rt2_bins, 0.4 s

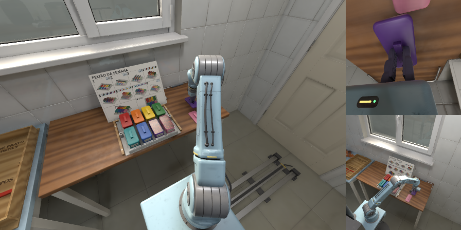R 582 -296 63, 0 1 -100, -2 100 1, 13. Base. Camera 11 148 660, 61 -32 -72, -46 -89 0

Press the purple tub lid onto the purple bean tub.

0 105 197 146 128 128 127 254 128 128 128
